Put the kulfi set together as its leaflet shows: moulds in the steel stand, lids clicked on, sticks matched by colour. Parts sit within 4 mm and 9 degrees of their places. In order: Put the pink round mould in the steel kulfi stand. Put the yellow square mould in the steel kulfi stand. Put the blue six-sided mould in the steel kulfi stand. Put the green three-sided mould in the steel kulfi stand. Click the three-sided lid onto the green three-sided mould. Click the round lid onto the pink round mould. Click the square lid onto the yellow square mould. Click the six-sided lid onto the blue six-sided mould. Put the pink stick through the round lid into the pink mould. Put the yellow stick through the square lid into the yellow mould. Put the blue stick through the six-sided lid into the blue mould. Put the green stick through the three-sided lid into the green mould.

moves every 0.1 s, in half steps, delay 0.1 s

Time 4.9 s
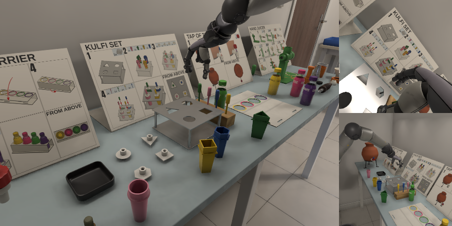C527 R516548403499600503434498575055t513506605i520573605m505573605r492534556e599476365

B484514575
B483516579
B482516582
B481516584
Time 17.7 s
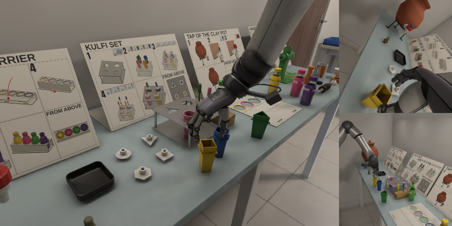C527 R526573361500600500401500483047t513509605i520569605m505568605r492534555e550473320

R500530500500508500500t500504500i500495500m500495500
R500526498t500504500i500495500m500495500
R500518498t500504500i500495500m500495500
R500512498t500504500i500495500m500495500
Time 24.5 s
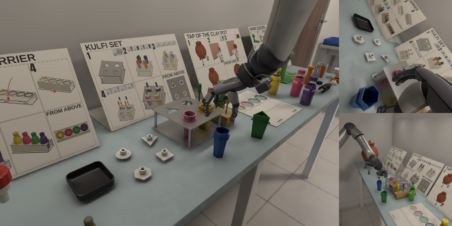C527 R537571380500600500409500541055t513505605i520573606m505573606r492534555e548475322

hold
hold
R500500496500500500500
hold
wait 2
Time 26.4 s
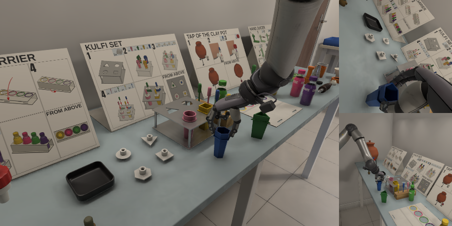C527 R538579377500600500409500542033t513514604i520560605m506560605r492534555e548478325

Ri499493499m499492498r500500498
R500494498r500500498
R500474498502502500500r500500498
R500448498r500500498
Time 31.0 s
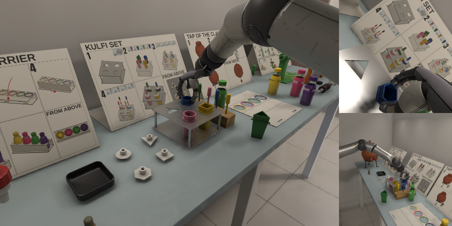C527 R518574426500600501428500570043t513510604i520566605m505566606r492535548e541504342

R532424485500472500500i500507500r500499505
R561444472500462500500r500499505
R588472461500454500500r500499504
R609500453500450500500
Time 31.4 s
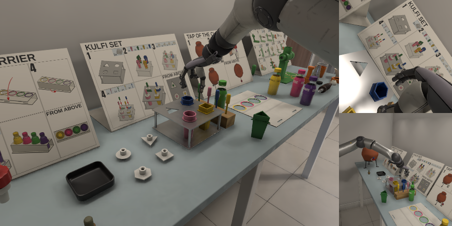C527 R525565423501600501417500556055t513505604i520573605m506573606r492534554e546497341

R618512447498448502500e568466519
R620516446498448500500r500500501e568474521
R620516444498448500500
R622518444500448500500
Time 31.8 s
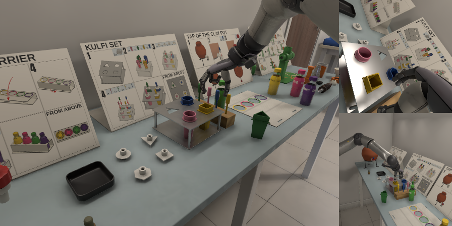C527 R544567415500600501405500531055t513505604i520573605m506573606r492533555e556491344

R622518444500448500500
R620518446500448500500
R616516447498450500500
R599514456498456500500
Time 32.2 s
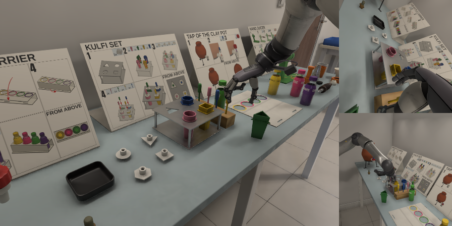C527 R563570407499600501400499503055t513505604i520573605m506573606r492533555e565492347

R576510463498466500500
R547506477
R523502486500490498500
hold
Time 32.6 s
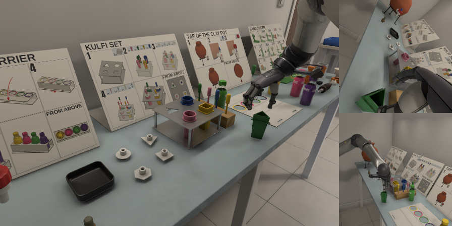C527 R573571402499600500401499488055t513505604i520573605m506573606r492533555e568493349

hold
hold
R498498500500500500500
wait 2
R502508498500502500500t500505500i500497500m500496500
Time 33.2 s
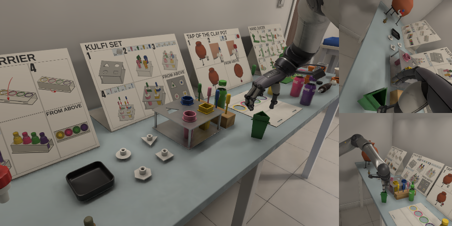C527 R573571402500600500401500488055t513505604i520573605m506573606r492533555e568493350

R504516496500504500500t500506500i500496500m500495500
R504526496i500496500m500495500
R504530496500504500500t500505500i500495500m500494500
R502530496t500504500i500495500m500494500
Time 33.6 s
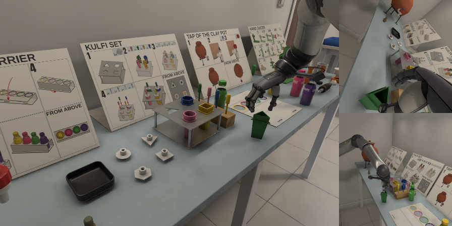C527 R574574402500600500401500489045t513510604i520569605m505568606r492533555e568495350

R502524496t500504500i500495500m500494500
R500518498t500504500i500495500m500494500
Rt500504500i500495500m500494500
R498506498t500504500i500494500m500494500
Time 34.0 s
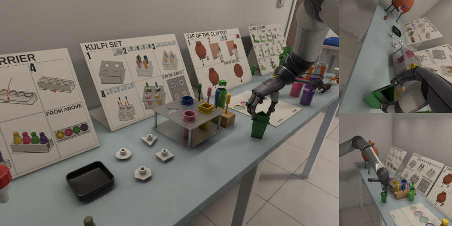C527 R574578402500600500400500490034t513515604i520563606m505560606r492533555e569496351

Rt500499500i500499500m500494500
Rm500493499
R500500498m500493499
Rt500502500i500498500m500498499
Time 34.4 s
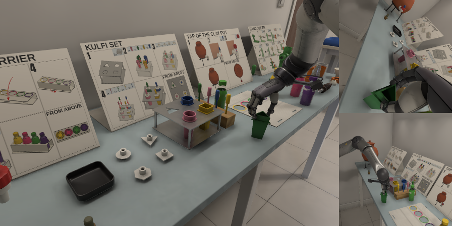C527 R574579402500600500400500490031t513513605i520561606m505554606r492533555e569496351

Rt500509499i500495499m500499499r500500499
R500494498t501514498i499493499m500497498r500500498
R500476498500504500500t501514498m500495498r500500497
R498450498500506500500t500510498i499495499
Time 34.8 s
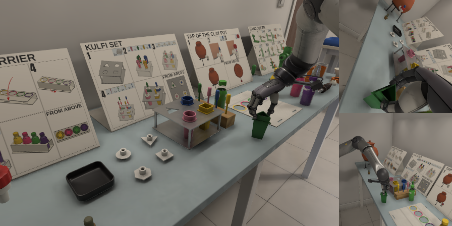C527 R574579402500600500400500490028t513516604i520559605m505554605r492534554e569496351

R496412498500514500500r500500498
R492382497500518500500r500500498
R474370501500524500500r500500498e471442453
R447378505500530500500e463444448
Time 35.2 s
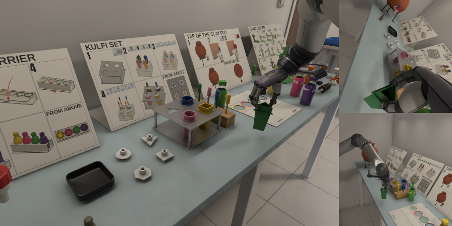C527 R574565402500600500400500497028t513516604i520559605m505553605r492534551e565489346

R415406510500536500500r500500498e451456447
R388436515500542500500e439470448
R370460517500544500500
R357472520500544500500r500501498
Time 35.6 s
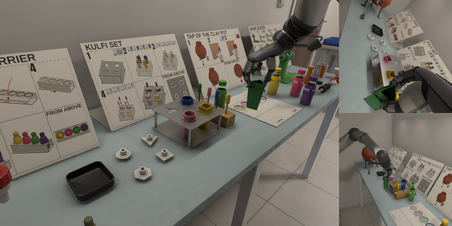C527 R561551404500600500401500517028t513516604i520559605m505553605r492534549e556483337

R351478519500542500500
R349480519500542500500
R347480519502542502500t501511498i499494498r500501499
R347480519502542502500
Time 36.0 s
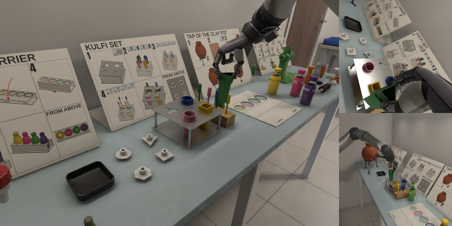C527 R538547407501600500408501539028t513516604i520559605m505553605r492535547e544485330

R351480519502544502500t501512498r500501500
R358486518500544502500t500513498i499494499m500494498
R376506516500542502500t500512498m500495498r500501500
R398530512500536502500t500513498m500494498
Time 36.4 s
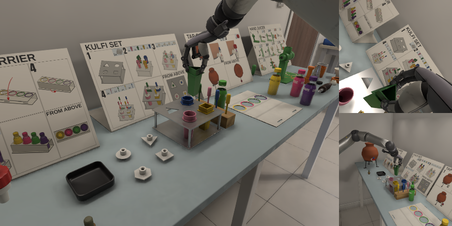C527 R514545411500600500420500560027t513516604i520559605m505553605r492536547e534492325

R433550507502528502500t500511498
R461556504502520500500t500509498i499495499m500496498
R486542501
R496524498500506500500
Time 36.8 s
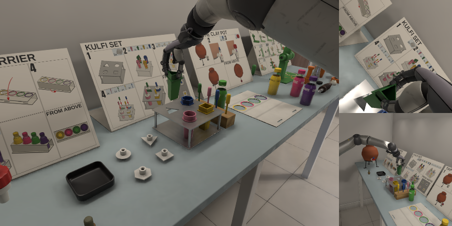C527 R503552412500600500430500571028t513516604i520559605m506553605r492536547e529498324

hold
hold
hold
R502508498500498500500
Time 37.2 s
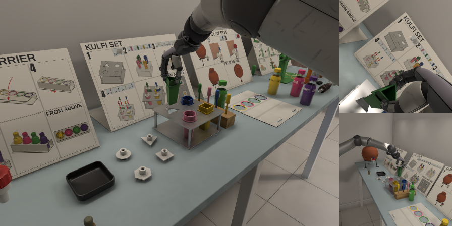C527 R503554412500600500431500572028t513516604i520559605m506554605r492536547e528499324

R502518496
R504540496
R502556496498498500500
R502572496e500522516
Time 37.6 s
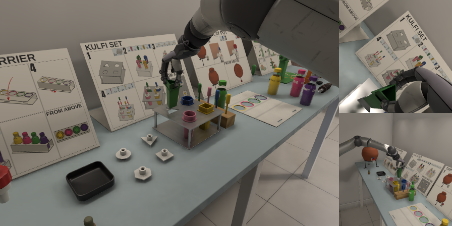C527 R503559412500600500430500572028t513516604i520559605m506554605r492536547e528501325

R502580498
R502578498
R502570498
R502554498
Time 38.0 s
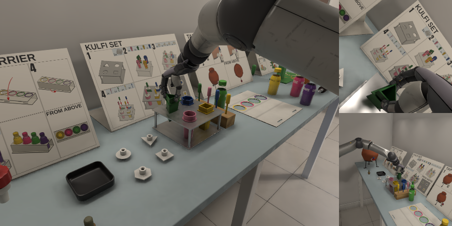C527 R503572412500600499430501571028t513516604i520559605m506554605r492536547e528505327

R500536498
R500520498
hold
hold
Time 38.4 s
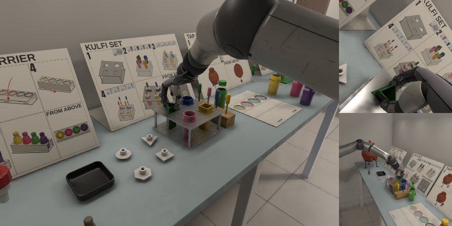C527 R503577412500600499430501571028t513516604i520559605m506554605r492536547e528507328

hold
R502496498t500507499i499496499m500497499
Rt500502500i500499500m500499500
R502494498t500499500i500501500m500501500
R500490496t500498500i500502500m500502500
R500474496502498500500t500497500i500503500m500503500
R497456494502494500500t500496500i500504500m500504500
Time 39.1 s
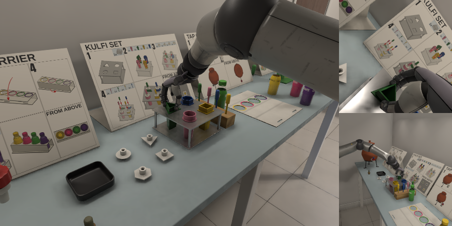C527 R503576412500600499430501571032t513514604i520561605m505555605r492536547e528506328

R482440474502482500500m500504500
R465434450500470500500t500499500
R447434426500458500500t500502500m500506500r500499504
R438442415500452500500
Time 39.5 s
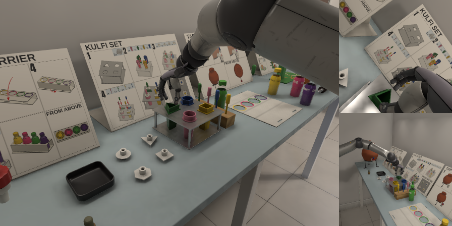C527 R500568408500600500423500564038t513511604i520564605m505560605r492536547e527501324

R440462416500448500500t500502500r500499504
R445488424500448500500r500499504
R458530440500452500500r500499504
R468568455500456500500r500499503
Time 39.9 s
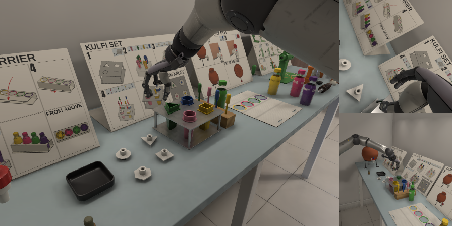C527 R491563395500600500409500541039t513513604i520564605m505564605r492535553e527497319

R482600474500462500500
R493614487500466500500
R499604494500474500500
R502584498500480500500
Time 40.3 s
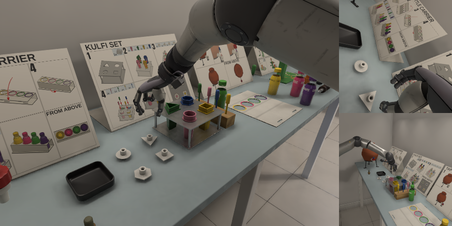C527 R488578391501600500402501521039t513513604i520564605m505564605r492534555e526505324

R502552498
R502528498
R500508498500496502500
hold
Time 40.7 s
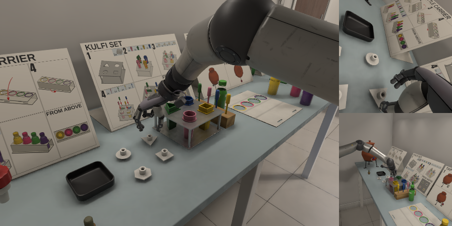C527 R488587391501600500401501514039t513513604i520564605m505564605r492534555e526509326

R502498498
R502498498502500500500
hold
hold
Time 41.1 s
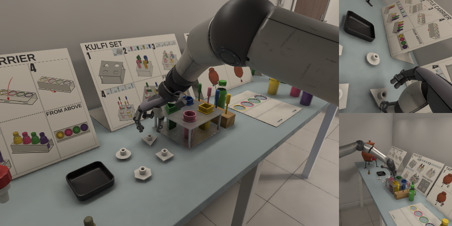C527 R488587391500600500401500513039t513513604i520564605m505564605r492534555e526509327

hold
R500502498t500504500i499496500m500496500
R500510500498500500500t500505500i499495500m500495500
R498518500t500505500i500495500m500495500
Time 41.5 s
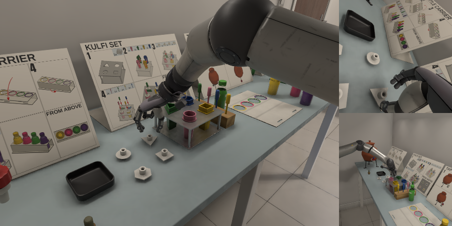C527 R488587391500600501401500513033t513516604i520561605m505561605r492534555e526509327

R500522500t500504500i500495500m500495500
R500524498t500504500i500495500m500495500
R500524498t499504500i500495500m500495500
R500520498t499504500i500495500m500495500
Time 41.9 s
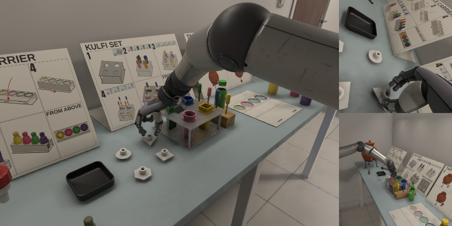C527 R488591391500600500401500513022t513521604i520555605m505555605r492534555e526512328

R502516498t500504500i500495500m500495500
R502512498t500504500i500495500m500495500
Rt500504500i500494500m500495500
Rt500505500i500498500m500494500
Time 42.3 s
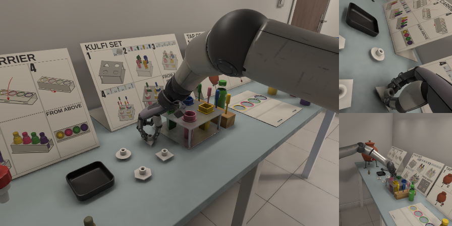C527 R488594391500600500401500513012t512525605i520550606m505549606r492534555e526513328

Rt500501500i500498500m500498500
Rt501505498i499496498m500498498
Rt501510497i499494498m499497497r500500498
Rt501511497m499496498
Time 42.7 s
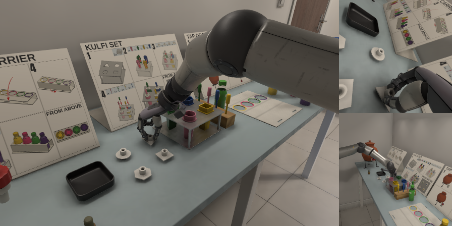C527 R488594391500600500401500513011t512525604i520549605m505548605r492534555e526514328

Rr500500497
R500496498
R500478498500502500500i499494498r500500498
R500454498500506500500
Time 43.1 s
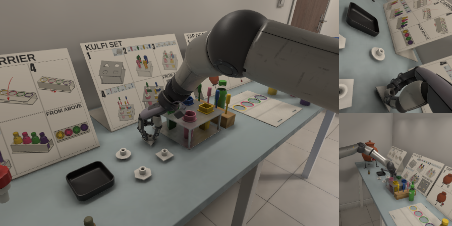C527 R488593391500600500401500513010t512526604i520549606m505548605r492534552e526513328

R500416498500512500500t501511497m500496498r500500498
R502386498500518500500i498494498r500500498
R506364503500522502500r500500498
R513360511500526502500r500501498
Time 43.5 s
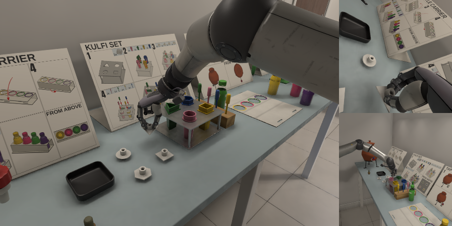C527 R488579391500600500402500521009t512526604i520549606m505548605r492534549e526504323

R531382533500534502500
R549412555500540500500
R566458579502544500500
R575496590502542500500r500501499
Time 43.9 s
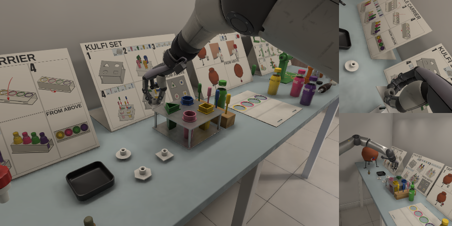C527 R494563398500600500408500540010t512526604i520549606m505548605r492535548e528498322

R570518581502536502500
R556522564502526502500
R534516538500516500500
hold
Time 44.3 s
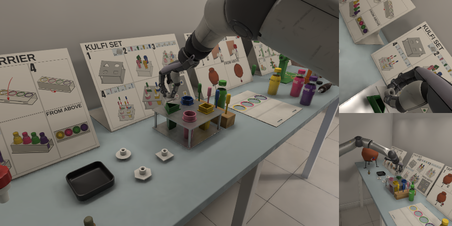C527 R503566410499600500416499554010t512526604i520549606m505548605r492536547e531501329

hold
R502498500
R502498500502500500500
hold
hold
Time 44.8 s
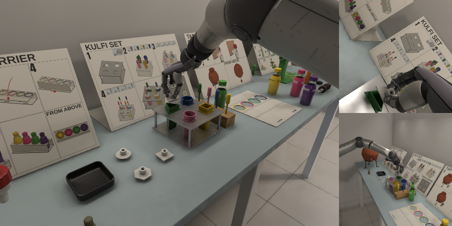C527 R504567411499600500417499556010t512526604i520549606m505548605r492536547e531502329

hold
R500504496498494500500
R501512494496488502500
R501520494496486502500
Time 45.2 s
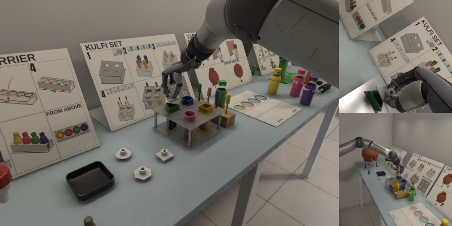C527 R504567411499600500416499554010t512526604i520549606m505548605r492536547e531502330

R500524496496488500500
R500522496
R500520498
R500516498
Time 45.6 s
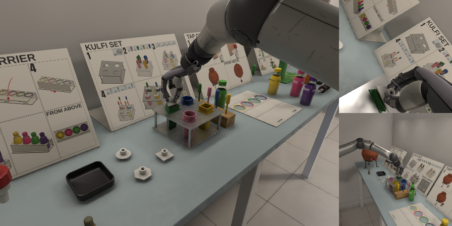C527 R504571411499600498413500549010t512526604i520549606m505548605r492536547e532504332

R500512498
hold
hold
hold
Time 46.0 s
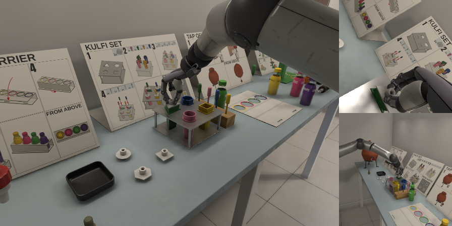C527 R504572411499600498413500549009t512526604i520549606m505548605r492536547e532505333

R500510498
R500516498
R500522498500500500500
R500528498
R500528498
R500530498
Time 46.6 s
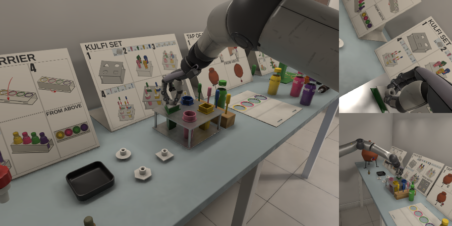C527 R504573411498600499413499549009t512526604i520549606m505548605r492536547e532505333

hold
R500532500
hold
R500530500
R500522500
R500512500
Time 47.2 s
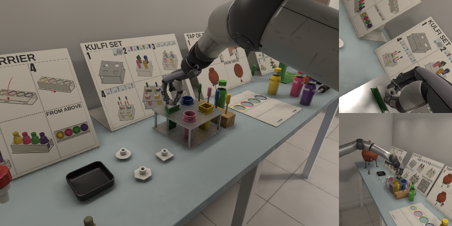C527 R504573411498600499413499549009t512526604i520549606m505548605r492536547e532505333

R500500500
R500490498
R500486498
R500484498
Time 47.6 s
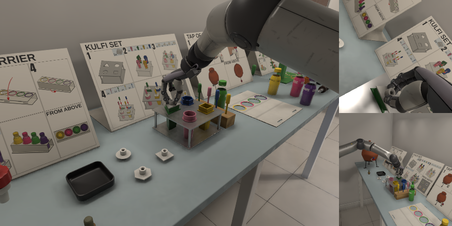C527 R504572411499600498413500549009t512526604i520549606m505548605r492536547e532505333

hold
hold
hold
hold
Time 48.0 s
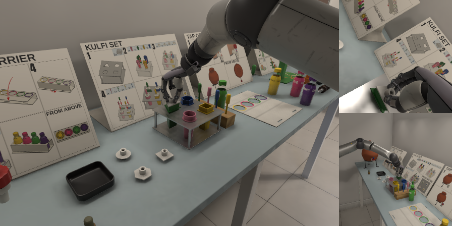C527 R504571411499600498413500549009t512526604i520549606m505548605r492536547e532504332

R500502498
R500506498500498500500
R500508498
R500508498
R500506498
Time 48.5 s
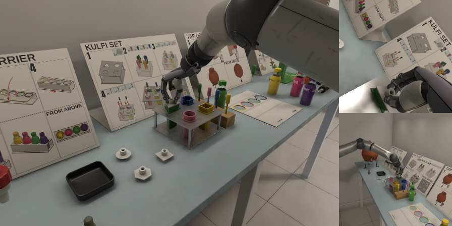C527 R503572411499600498413500548009t512526604i520549606m505548605r492536547e532504333

hold
hold
hold
hold
R500498498t501505499i499497499m500498499
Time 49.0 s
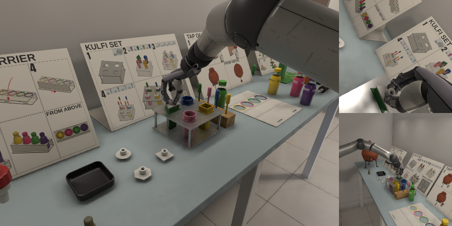C527 R504572411499600498412500548009t512526604i520549606m505548605r492536547e532505333

R500496498t500501500i500501500m500499500
R500494498t500499500i500502500m500502500
R500490498t500498500i500503500m500503500
R500476496t500496500i500503500m500504500
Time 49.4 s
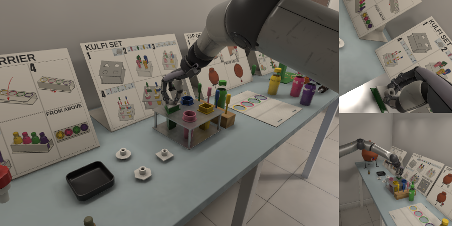C527 R504572411499600498412500548013t512525605i520551606m505549605r492536547e532505333

R499458494500498500500t500492500i500509500m500510500r500499502
R486444479500492500500t500491500i500511500m500512500r500499504e502468484
R470444459502488500500t500495500r500498505
R446476434502484500500r500499505
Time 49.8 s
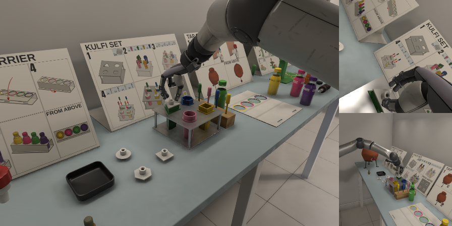C527 R502566409499600498412500547031t512517605i520561606m505560605r492535550e532500330

R428512412502482500500r500500504
R417542401502480500500m501501500r500500503
R412556395500480500500
R412560395500480498500
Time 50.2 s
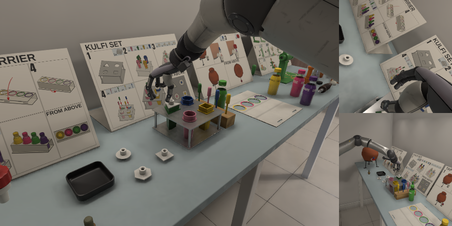C527 R492568397499600499407499538035t512516605i520563606m505563605r492534555e527499321

R412560393500480498500
R414562395502480500500
R419564402502482500500
R439564424502484500500
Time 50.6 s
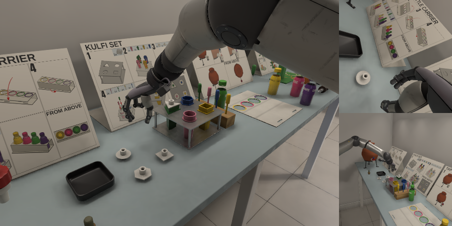C527 R478577380500600500404500527035t512516605i520563606m506563605r492534555e521503312

R463558450
R482542476500494500500
hold
hold
